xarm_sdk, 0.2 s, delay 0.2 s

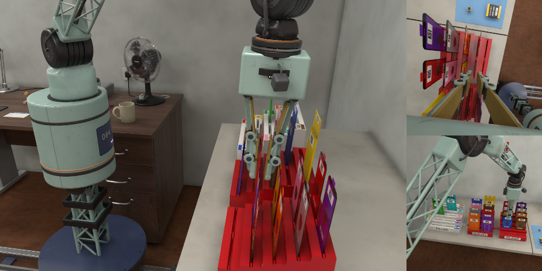R 743 -506 190, -4 0 -100, -100 -1 4, 18. Base. Camera 731 -1137 535, -16 90 -40, 99 17 0
arm.set_servo_cartesian([743.3, -506.0, 190.1, 177.6, 0.0, -89.5])
arm.set_gripper_position(86)
base.move(0.0, 0.0, 0.0)

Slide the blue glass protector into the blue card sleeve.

arm.set_servo_cartesian([743.1, -506.0, 190.3, 177.6, -0.1, -89.5])
arm.set_gripper_position(0)
